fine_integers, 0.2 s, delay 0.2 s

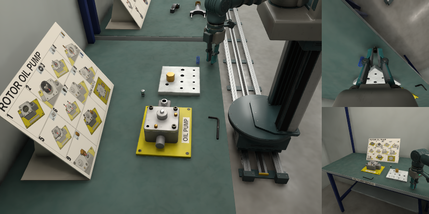R 408 368 891, 0 0 -100, -71 70 0, 11. Base. Camera 504 1326 1477, 10 -74 -67, -99 -10 -3
40837,36830,89124,-12146,28970,7,1084,0,0,0

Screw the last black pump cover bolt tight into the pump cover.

41204,37498,90422,-12165,28963,10,6,-1,18,0
